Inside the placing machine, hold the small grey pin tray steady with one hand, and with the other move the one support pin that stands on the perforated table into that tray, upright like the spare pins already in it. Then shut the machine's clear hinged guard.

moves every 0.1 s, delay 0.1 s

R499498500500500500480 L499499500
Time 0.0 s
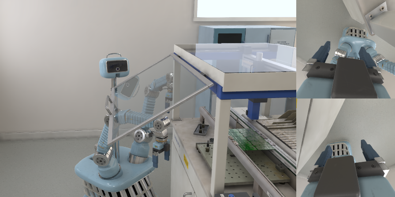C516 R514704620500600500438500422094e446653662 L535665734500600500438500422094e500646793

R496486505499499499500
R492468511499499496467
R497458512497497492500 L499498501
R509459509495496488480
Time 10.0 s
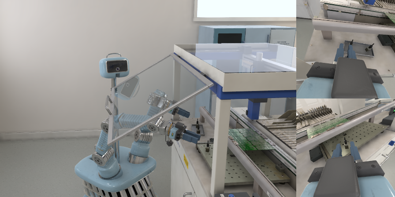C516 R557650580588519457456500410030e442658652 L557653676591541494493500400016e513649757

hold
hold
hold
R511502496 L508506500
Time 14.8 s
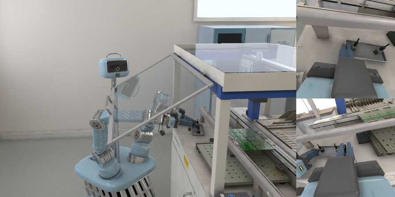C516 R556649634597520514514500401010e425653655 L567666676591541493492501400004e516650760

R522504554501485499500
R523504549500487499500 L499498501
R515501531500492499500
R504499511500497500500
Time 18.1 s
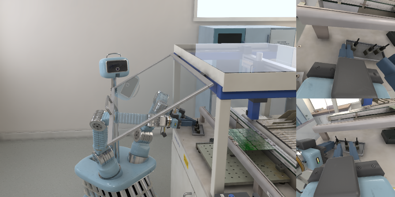C516 R556656653592519534534500406025e425653654 L567666676591541493492501400004e516650760

hold
R499498501 L500498501499500499512
hold
L499498501500500500500
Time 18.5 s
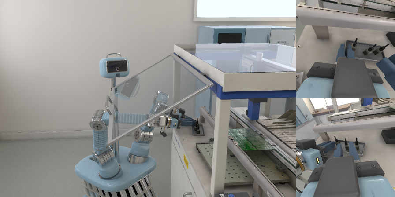C516 R556656653592519534534500406025e425653654 L567666676591540493492500400016e516650760

L499499501
R496499500500500500503 L499498501
R477502497503503501500 L496490501
R456505493506507503504 L491481502
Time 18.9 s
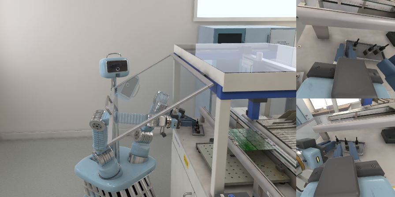C516 R554657653592519534534501406025e424653654 L567665676591541493492500400016e516650760

R448505488509510505500 L482474503
R450505484511512505506 L474472505
R452503482512513505500 L465478510
R451501481512513505500 L459487516500501501500
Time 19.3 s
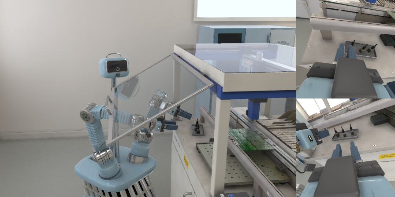C516 R530659645596521519515519403031e406646676 L556654678591541493492500400016e512649760

R450499480512513504500 L455500517502505506500e492495515
R450497480513514504503 L454510516503508510500
R449495480513514503500 L455516519504510512500
R449493480513514502500 L457517523504511512500
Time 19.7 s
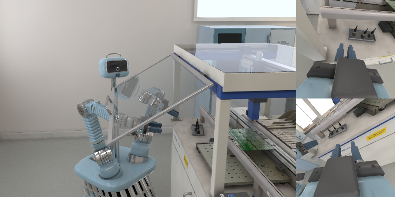C516 R509659636597524504494537407034e398646694 L536657685584552485481502402016e508646768

R448491479513514502500 L461516530503511513500
R449489479512514501503e500502528 L467514535503510513500
R450487479512514500500 L474512541503510511500
R450486479512514500500 L482510545502509509500
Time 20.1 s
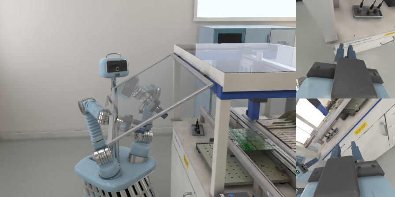C516 R487655627596526488475554419037e397647706 L521664700571566475465502406016e500645789

R450484480512515499500 L492505548501506507500
R451483479513515499500 L501501546501503504500
R452482479513515498500e509499506 L503499530
R455481478512515497500e510498502 L501499510
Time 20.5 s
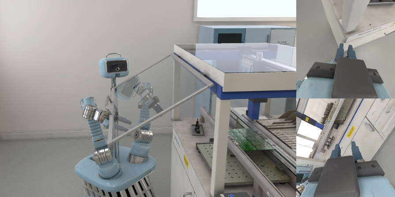C516 R466648618592528473461568438037e399647711 L519666717565570471459500409016e489650809

R457479478511515496500e508498498
R459477479511515496500e507497495
R462476481511515495500e507497493
R465476481511515495500
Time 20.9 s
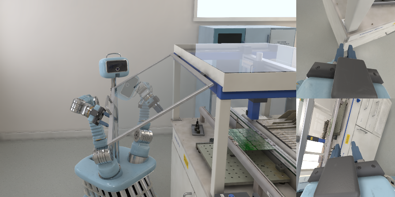C516 R448639608586529458454579460037e403646709 L519666717565570472460500408016e489650809

R467474481510515494500
R471472482510515493500
R475471483509515493500
R481469485508514493500
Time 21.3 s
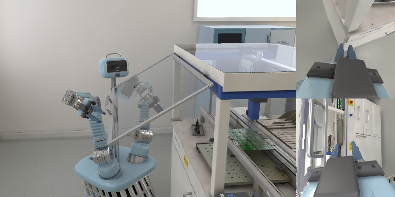C516 R435627600577529444455588484037e405644703 L519666717565570472460501408016e489650809

R492460490506511494500
R504452495504507496500
R518451499
R528457502500501499500
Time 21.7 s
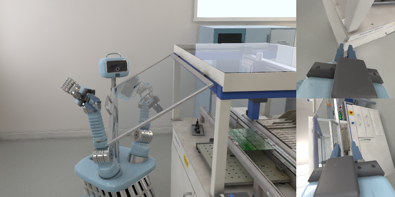C516 R436609597572530437459591496037e407644692 L519666717565570472460501408016e489650809

R521473503
hold
hold
R500498501
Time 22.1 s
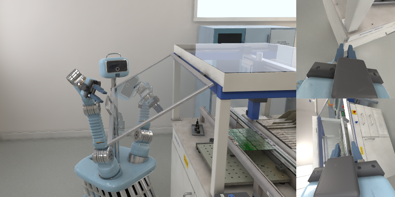C516 R441603597572529437459591496037e408644688 L519666717565570472460501408016e489650809

hold
R501498500
R506501496
R511503492e506499498
R513504491
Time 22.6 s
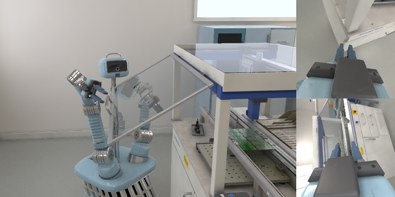C516 R443603596572529437460591495037e408644688 L519666717565570472460501408016e489650809

R513504490
R512504490
R511503491
R507501495
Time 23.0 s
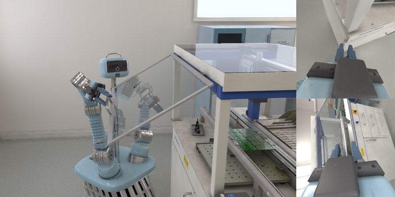C516 R449606591572529437460591495037e410644685 L519666717565570472460501408016e489650809

hold
hold
R500498501500500500463
hold
R500499501
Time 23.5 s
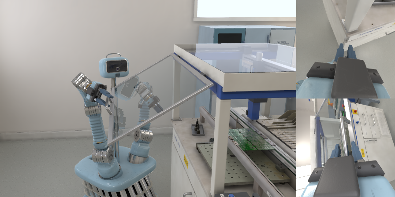C516 R450606591572529437460591495030e410644685 L520666717565571472460501408016e489650809

hold
hold
hold
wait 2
R505507502500500499500
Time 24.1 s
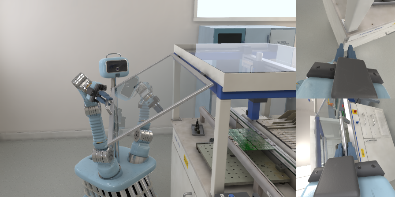C516 R450606590572529437459591496018e410644685 L519666717565570472460501408016e489650809

R510518502
R518530503500500499500
R524539504501500499500
R528541504501500498500e505500528
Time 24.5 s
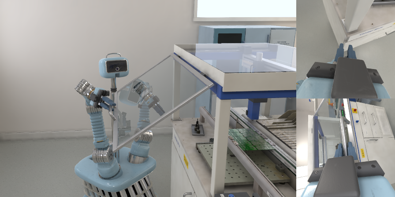C516 R456618591573526437463593495019e410643697 L519666717565570472460501408016e489650809

R530540505501499498500e505501522
R532539505501499499500
R534538505501499499500
R536536505501500499500
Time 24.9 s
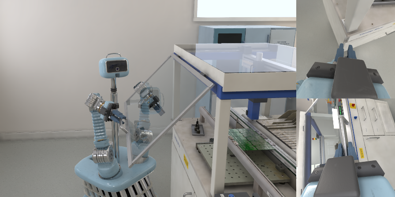C516 R469635593574523437467594496019e411644705 L519666717565570472460501408016e489650809

R538534505501500499500
R539532506501499499500
R541530506501499499500
R544528506501499499500
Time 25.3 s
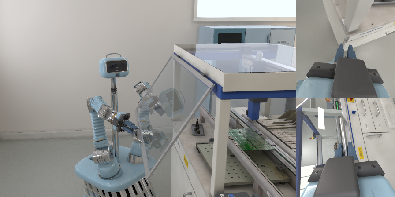C516 R483647594575521437470595496018e409644705 L519666717565570472460501408016e489650809

R545526506501499498500
R546524506501499498500
R546521506501499498500
R548518506500499498500
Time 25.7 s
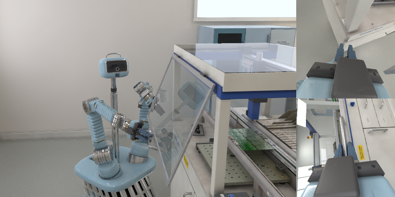C516 R503659597575518437474597497018e405644692 L519666717565570472460500408016e489650809

R549517506500499498500
R551514507
R550512507501499498500
R545508506501499498500
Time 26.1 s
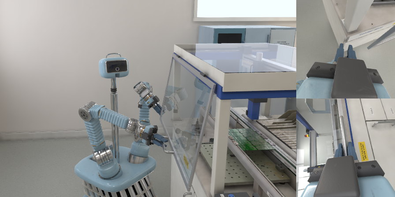C516 R524665599576516437478597498018e408647671 L519666717565570472460501408016e489650809

R537505506500499499500
R530502505500499499500
R525501505
R516500504
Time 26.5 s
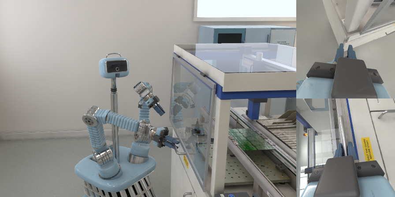C516 R536667600577514437480598498018e415650661 L519666717565570472460501408016e489650809

hold
hold
R503498502500500500522
hold
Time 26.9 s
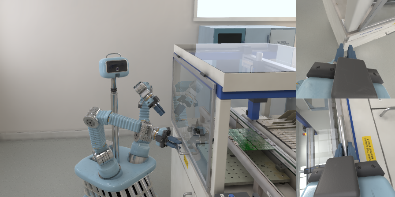C516 R537668600577514438480598498018e416650660 L519666717565570472460501408016e489650809

hold
R500499501
R497498503
R487496511
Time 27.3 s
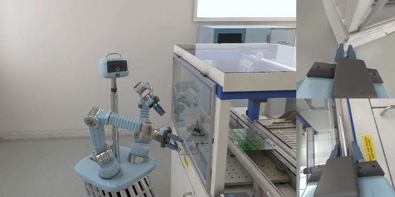C516 R537668601577514437480598498040e416650660 L520666717565571472460501408016e489650809

R475493519
R469492523
R469493524
R469493524
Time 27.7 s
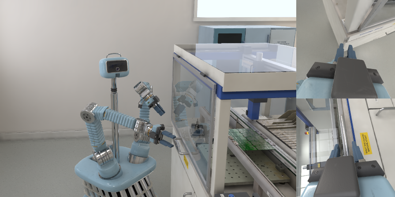C516 R525665610577514438480598497040e406646676 L520666717565571472460501408016e489650809

R469493523
R469493524
R472494522
R482496513
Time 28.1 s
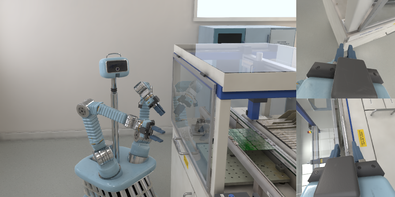C516 R514663619577514438480598497040e399646690 L520666717565571472460501408016e489650809

hold
hold
R500499500
hold
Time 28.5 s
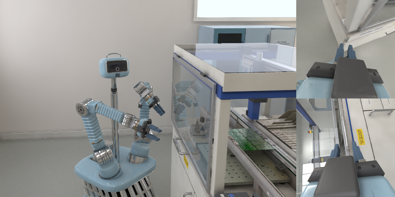C516 R511663621577514437480598498040e396646696 L520666717565571472460501408016e489650809

hold
hold
hold
hold
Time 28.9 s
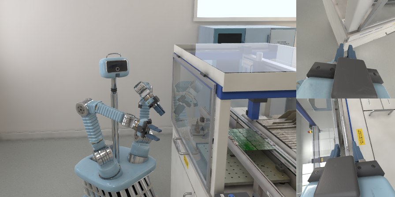C516 R511663621577514437480598498040e396646696 L520666717565571472460500408016e489650809

hold
hold
hold
hold
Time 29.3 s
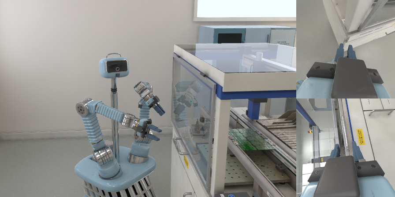C516 R511663621577514437480598498040e396646696 L520666717565571472460500408016e489650809

done
